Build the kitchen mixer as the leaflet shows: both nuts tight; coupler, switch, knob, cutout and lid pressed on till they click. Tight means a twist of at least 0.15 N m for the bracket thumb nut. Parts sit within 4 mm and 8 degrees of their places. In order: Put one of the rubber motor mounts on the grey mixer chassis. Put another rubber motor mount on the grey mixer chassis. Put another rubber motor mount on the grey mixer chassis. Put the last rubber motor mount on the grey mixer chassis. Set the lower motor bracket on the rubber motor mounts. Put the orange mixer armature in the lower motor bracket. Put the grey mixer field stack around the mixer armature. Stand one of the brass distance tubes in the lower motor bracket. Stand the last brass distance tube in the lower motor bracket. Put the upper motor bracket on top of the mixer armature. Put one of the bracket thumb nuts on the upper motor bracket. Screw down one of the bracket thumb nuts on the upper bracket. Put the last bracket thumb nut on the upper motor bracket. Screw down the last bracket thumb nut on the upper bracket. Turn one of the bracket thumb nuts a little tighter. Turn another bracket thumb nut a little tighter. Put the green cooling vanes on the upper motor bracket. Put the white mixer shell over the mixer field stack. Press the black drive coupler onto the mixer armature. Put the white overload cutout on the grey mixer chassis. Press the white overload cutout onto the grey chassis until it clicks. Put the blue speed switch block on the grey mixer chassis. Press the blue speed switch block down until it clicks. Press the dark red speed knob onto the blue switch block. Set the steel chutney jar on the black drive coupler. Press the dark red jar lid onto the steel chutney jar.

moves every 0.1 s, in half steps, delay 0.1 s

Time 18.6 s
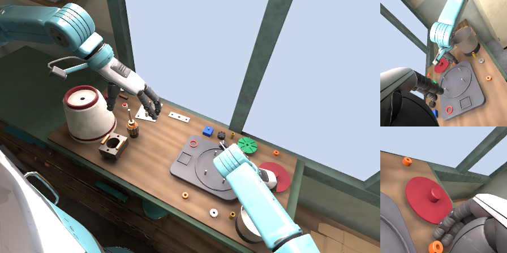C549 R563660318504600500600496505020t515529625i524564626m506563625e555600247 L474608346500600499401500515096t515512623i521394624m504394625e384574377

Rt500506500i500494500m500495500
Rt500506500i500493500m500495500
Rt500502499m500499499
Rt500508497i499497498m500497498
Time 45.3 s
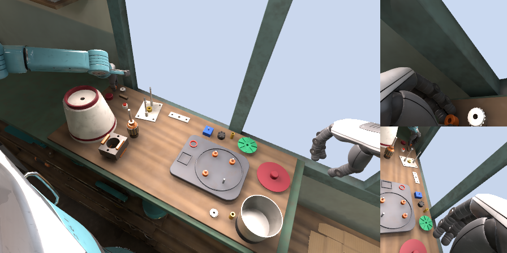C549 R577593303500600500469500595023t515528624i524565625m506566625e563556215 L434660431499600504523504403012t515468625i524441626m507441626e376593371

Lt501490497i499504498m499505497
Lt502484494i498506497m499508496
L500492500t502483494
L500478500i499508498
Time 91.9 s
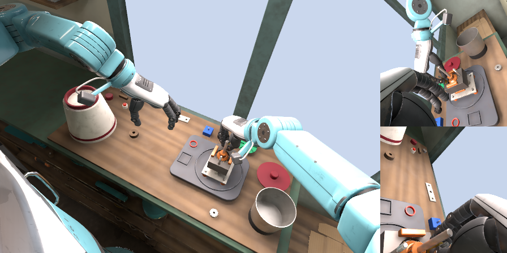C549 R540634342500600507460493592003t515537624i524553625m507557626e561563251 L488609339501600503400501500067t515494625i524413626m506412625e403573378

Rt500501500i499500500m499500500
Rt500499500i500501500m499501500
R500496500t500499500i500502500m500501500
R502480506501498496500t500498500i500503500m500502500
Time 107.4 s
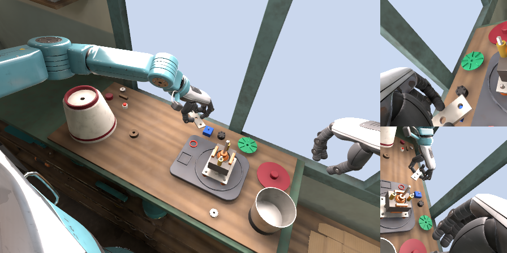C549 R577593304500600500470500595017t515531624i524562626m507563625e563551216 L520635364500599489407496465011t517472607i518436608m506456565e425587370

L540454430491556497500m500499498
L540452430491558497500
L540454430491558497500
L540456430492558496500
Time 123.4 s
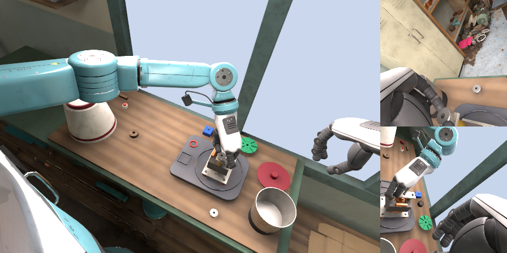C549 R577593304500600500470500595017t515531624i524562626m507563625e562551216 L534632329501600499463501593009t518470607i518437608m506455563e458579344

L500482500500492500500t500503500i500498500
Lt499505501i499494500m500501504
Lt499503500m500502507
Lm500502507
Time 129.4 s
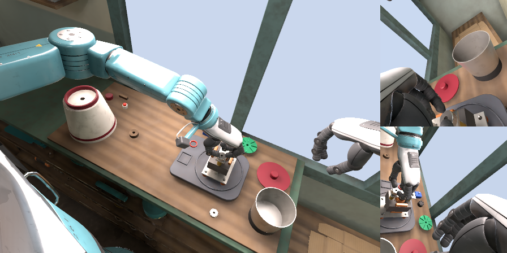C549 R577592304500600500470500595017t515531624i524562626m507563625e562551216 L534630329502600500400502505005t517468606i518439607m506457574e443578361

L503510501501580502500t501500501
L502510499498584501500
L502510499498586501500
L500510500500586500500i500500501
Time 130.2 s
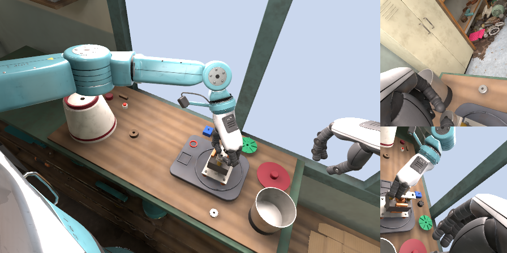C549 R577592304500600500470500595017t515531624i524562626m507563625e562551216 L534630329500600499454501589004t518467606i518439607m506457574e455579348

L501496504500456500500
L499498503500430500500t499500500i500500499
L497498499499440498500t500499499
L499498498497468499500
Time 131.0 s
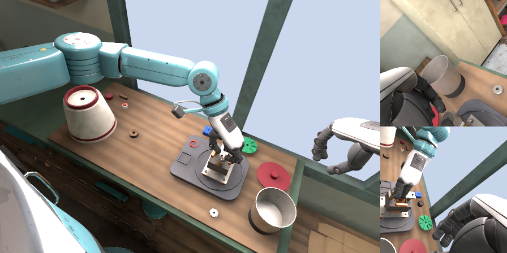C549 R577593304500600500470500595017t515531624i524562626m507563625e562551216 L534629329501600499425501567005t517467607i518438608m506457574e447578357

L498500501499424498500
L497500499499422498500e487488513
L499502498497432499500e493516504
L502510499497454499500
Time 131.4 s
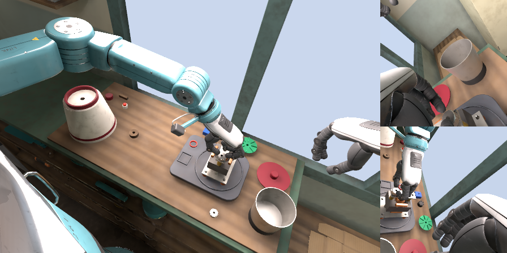C549 R577593304500600500470500595017t515531624i524562626m507563625e562551216 L534630329501600500402501518005t517467607i518438608m506457574e443575362

L501512502500490500500
L500510500501534502500
L500510500501566502500
L503510501500580500500i500501500
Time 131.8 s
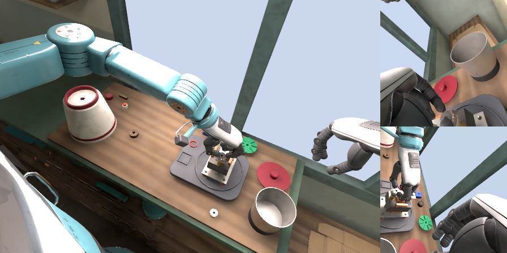C549 R577592304500600500470500595017t515531624i524562626m507563625e562551216 L534630329501600500401501515005t518467606i518438608m506457574e443576362

L503508501500582500500t500501501
L503508501500582500500
L503510501500584500500
L502508499500582500500t499501502e565496430
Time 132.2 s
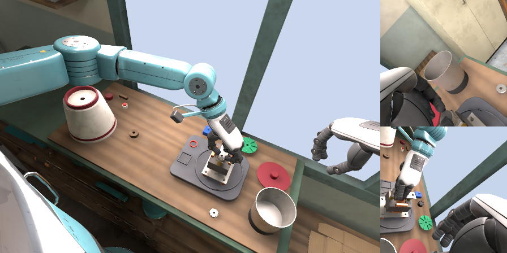C549 R577593304500600500470500595017t515531624i524562626m507563625e562552216 L534630329501600500425501566005t519467605i518438608m506457574e447581357

L500500500498562501500i500502499
L500492500498534501500t498502503
L501494502500488500500
L501496502500450500500t499501501
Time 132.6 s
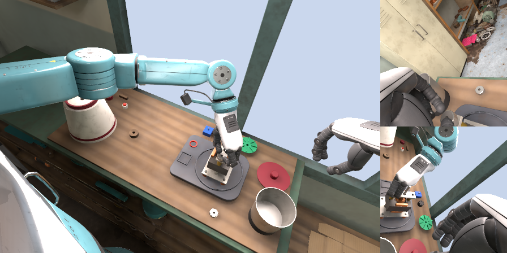C549 R577593304500600500470500595017t515531624i524562626m507563625e563551216 L534630329500600499459501591005t518467607i518439608m506457574e457579346

L498500501499430498500t500500499i500499500
L500498500499422498500
L500498500497418499500t501499499
L497498499497418499500
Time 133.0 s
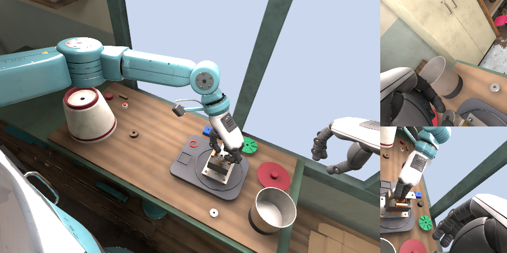C549 R577593304500600500470500595017t515531624i524562626m507563625e562551216 L534630329501600501419500559005t517468607i518438608m506457574e445578359

L497500499497418499500e482494516
L499500498497430499500e492522503
L502500499497458499500
hold
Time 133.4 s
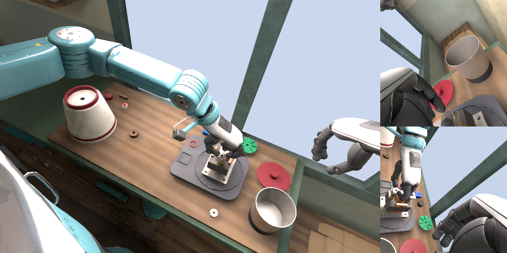C549 R577593304500600500470500595017t515531624i524562626m507563625e562551216 L534630329501600500401501515005t518467606i518438608m506457574e443578361

hold
hold
L498508501501492502500
L499514503
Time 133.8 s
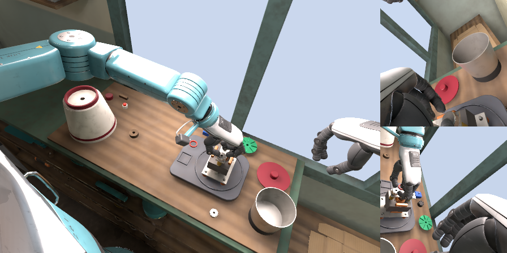C549 R577593304500600500470500595017t515531624i524562626m507563625e562551216 L534629329502600500400502508005t518467606i518438608m506457574e443579361

L500514500500522500500
L500510500500560500500
L501510502501580502500i500501500
L503510501500584500500
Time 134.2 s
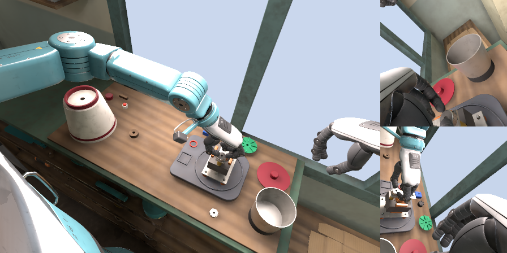C549 R577592304500600500470500595017t515531624i524562626m507563625e562551216 L534630329501600500403501524005t518467605i518437607m506457574e442580361

L503510501500584500500
L501510502500584500500t499501502e551506451
L500510500501584502500i500502501e565482434
L500502500500566500500e559476438
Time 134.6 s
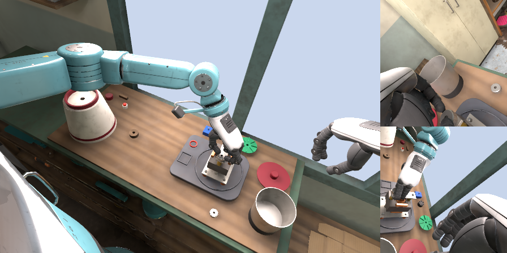C549 R577592304500600500470500595017t515531624i524562626m507563625e562551216 L534630329501600499433501574005t518467605i518438607m506457574e449582354

L500496500498540501500t498501502
L501496504500498500500
L499496504502458499500t499501501
L497498503500434500500t501500500
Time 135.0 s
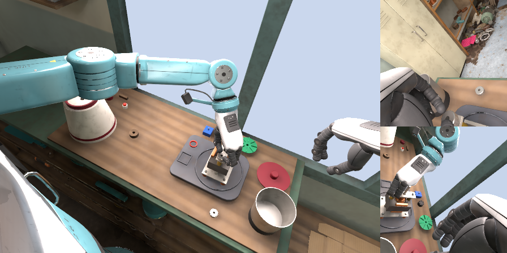C549 R577593304500600500470500595017t515531624i524562626m507563625e563551216 L534630329500600499456501590005t517468607i518439608m506457574e457579347

L498500501497422499500t501500499i500499499
L500500500499418498500
L499500498499418498500
L497498499497420499500e482472521
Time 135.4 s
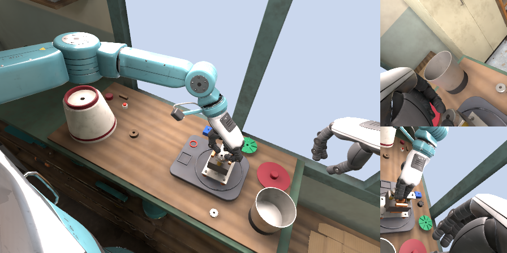C549 R577593304500600500470500595017t515531624i524562626m507563625e562551216 L534630330501600500417500555005t518468607i518439608m506457574e445577359

L497500499497424499500e490506508
L500506500497444499500e497530499
L503512501500472500500
L500512500500518500500
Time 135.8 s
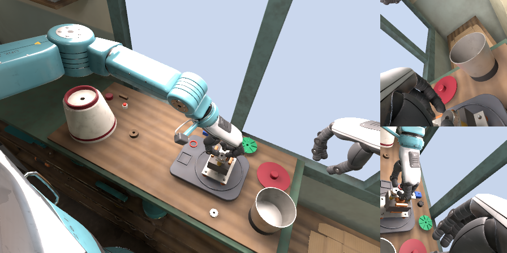C549 R577592304500600500470500595017t515531624i524562626m507563625e562551216 L534630329502600500400502508005t518468606i518439607m506457574e443577362

L500510500501558502500
L500510500501580502500t500500501i500500501
L502510499501584502500
L502510499498586501500
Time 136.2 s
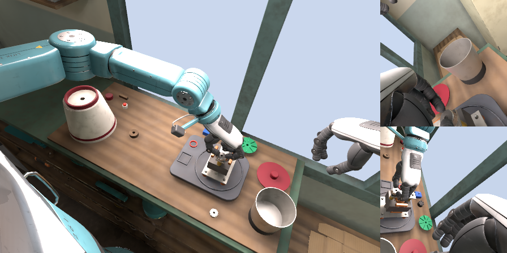C549 R577592304500600500470500595017t515531624i524562626m507563625e562551216 L534630329501600500407501537005t518467605i518438607m506457574e443579361

L501510502498586501500e551510449
L501510502500584500500t500500502e565492434
L500504500500566500500i500501502
L500496500500542500500
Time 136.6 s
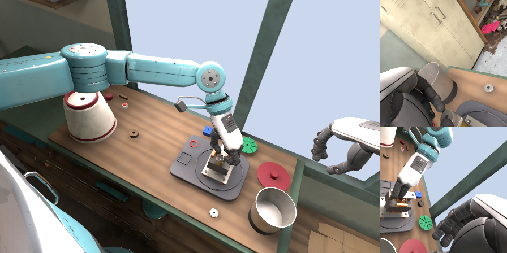C549 R577592304500600500470500595017t515531624i524562626m507563625e562551216 L534630329501600499445501583005t518467606i518438607m506457574e453581351

L501496502500498500500
L501498502500456500500
L497498503500432500500t500500499
L498500501499424498500i500500499e442488561
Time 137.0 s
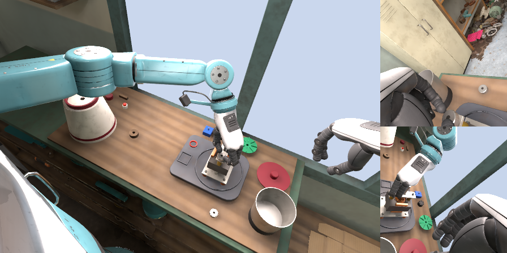C549 R577593304500600500470500595017t515531624i524562626m507563625e563551216 L534630329500600500447500585005t518467608i518439609m506457574e453580350

L500500500499418498500
L499500498497418499500
L497498499497420499500e481480519
L498500501497426499500e490510508
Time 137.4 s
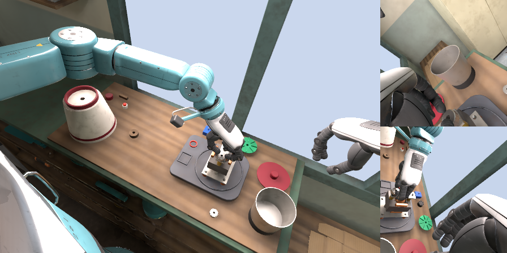C549 R577593304500600500470500595017t515531624i524562626m507563625e562551216 L534630329501600501410501543004t518467607i518439608m506457574e444575361

L500508500497444499500
L503514501500470500500
L500512500501518502500
L500510500501560502500
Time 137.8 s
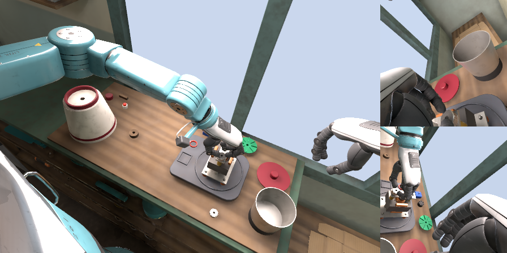C549 R577592304500600500470500595017t515531624i524562626m507563625e562551216 L534630329502600500400502506004t518467606i518439607m506457574e443577361

L501510502498580501500
L500510500500584500500
L502510499500584500500i499499501
L502510499501586502500t499501501
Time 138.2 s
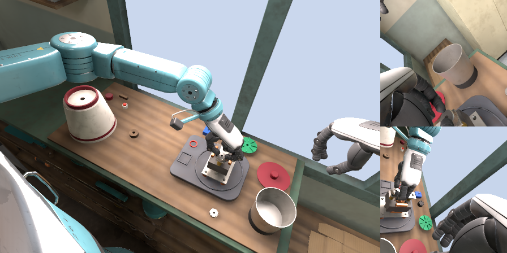C549 R577593304500600500470500595017t515531624i524562626m507563625e562551216 L534630329501600500414501551004t518467606i518439607m506457574e444580359

L503510501501584502500i499499502
L500504500498566501500t499501502
L500496500497542499500
L499496503500498500500
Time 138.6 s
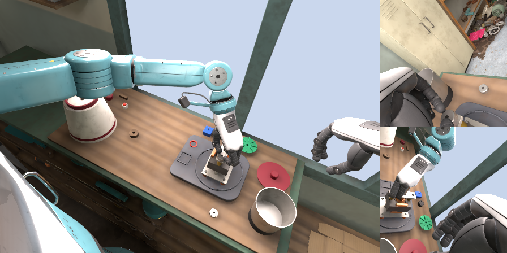C549 R577593304500600500470500595017t515531624i524562626m507563625e562551216 L534630329500600499453501588004t518467606i518439607m506457574e456581347

L501498502502456499500
L498498501500434500500t500500499i500500499e439506569
L498498501497424499500
L498498501497418499500i500501499
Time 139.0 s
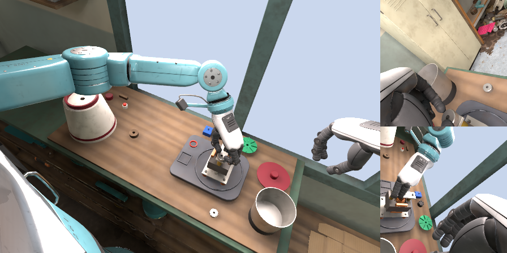C549 R577593304500600500470500595017t515531624i524562626m507563625e562551216 L534630329500600500436500577006t517468607i518438609m506457574e450582353

L497500499497416499500
L497500499498416501500e478502518
L500502500500422500500e491522503
L503508501499444498500
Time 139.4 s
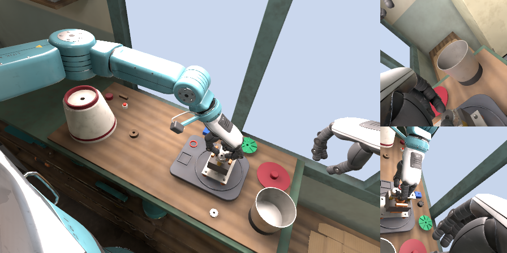C549 R577592304500600500470500595017t515531624i524562626m507563625e562551216 L533630329501600500404501529005t517468606i518439608m506457574e443579361

L503512501499480498500
L500512500500528500500
L500510500501566502500
L500510500501586502500
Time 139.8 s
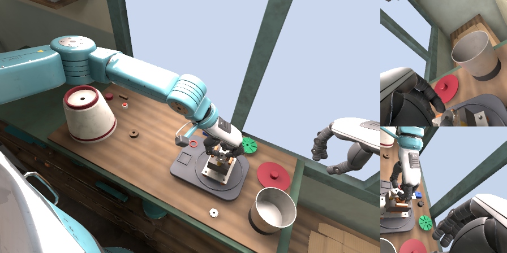C549 R577592304500600500470500595017t515531624i524562626m507563625e562551216 L534630329502600500401502513005t517468606i518439607m506457574e442582361

L500510500501590502500t500500501i500500501
L500510500499588503500
L500510500499586503500e559486444
L500508500498580501500e564474432
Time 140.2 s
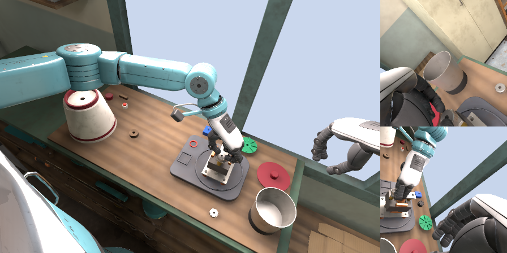C549 R577593304500600500470500595017t515531624i524562626m507563625e562551216 L534630329500600499432501573005t518467606i518438607m506457574e451582353

L500500500499558498500t500500502e552482441
L500494500i500501502
L501496502500480500500
L501498502500444500500i500501500
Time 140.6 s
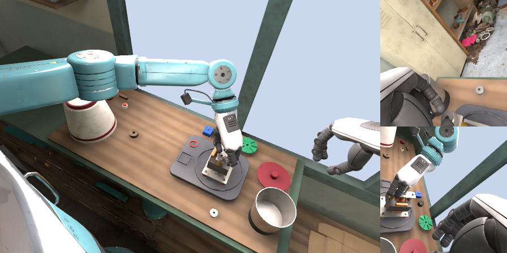C549 R577593304500600500470500595017t515531624i524562626m507563625e562551216 L534630329501600499457501590005t518467607i518438609m506457574e455580348

L496500501500428500500t500500499i500500499
L498500501500422500500
L500498500497416499500
L497500499497414499500e468484530
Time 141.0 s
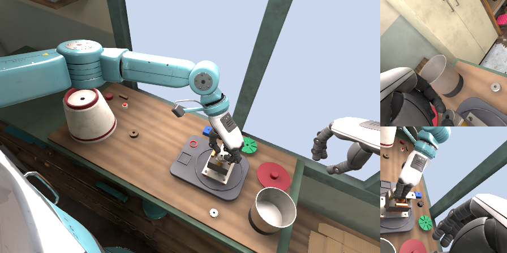C549 R577593304500600500470500595017t515531624i524562626m507563625e562551216 L534630329500600501422500563004t518467607i518439608m506457574e447581357

L497500499497416499500e481508513
L500504500499432498500
L503510501499456498500
L503512501500500500500
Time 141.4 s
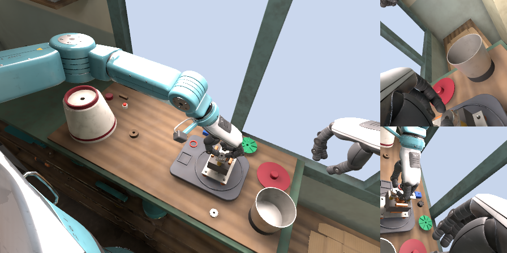C549 R577593304500600500470500595017t515531624i524562626m507563625e562551216 L534630329501600500401501511004t518467606i518439608m506457574e442581361

L500512500501546502500
L500510500501576502500
L500510500501588502500
L500510500498590501500
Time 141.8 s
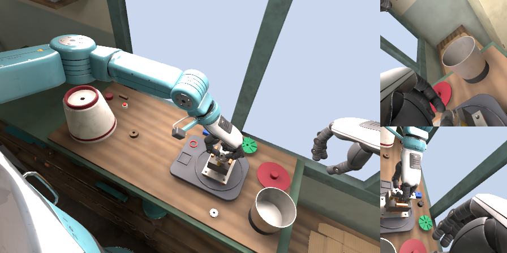C549 R577593304500600500470500595017t515531624i524562626m507563625e562551216 L534630329501600500408501540005t518467606i518438607m506457574e444582359

L500510500498588501500t500501501e550504454
L500510500500586500500e565484441
L500504500500570500500t500501502e563478435
L500496500500548500500
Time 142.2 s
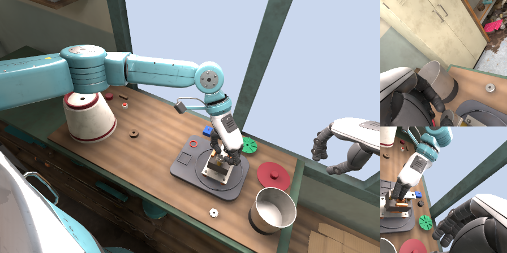C549 R577593304500600500470500595017t515531624i524562626m507563625e562551216 L534631329501600499442501582005t518467605i518438607m506457574e452581352

L500494500500508500500
L501496502500464500500
L499498503500436500500
L498498501497424499500t500500499
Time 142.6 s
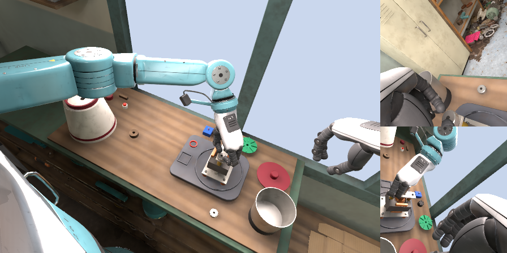C549 R577593304500600500470500595017t515531624i524562626m507563625e562551216 L534630329500600500449500586005t518468607i518438608m506457574e454580349

L500498500497418499500
L497500499497416499500
L497500497498416501500e475500521
L497500499497420499500e487524506
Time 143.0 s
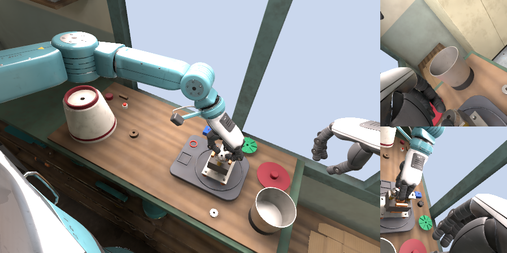C549 R577593304500600500470500595017t515531624i524562626m507563625e562551216 L534630329501600500411501545005t518468606i518438608m506457574e444578360

L503500501499448498500
L503498501
L500498500500496500500
L500500500
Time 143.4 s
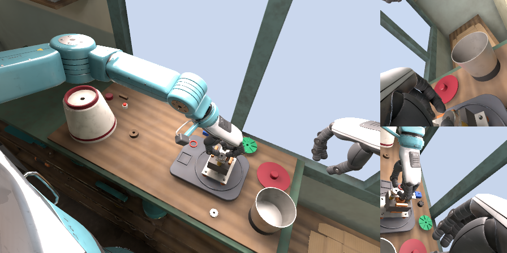C549 R577593304500600500470500595017t515531624i524562626m507563625e562551216 L534630329501600500400501509005t518468606i518438608m506457574e442581361

hold
L500504500500496500500
L500512500500488500500
L500514500500504500500
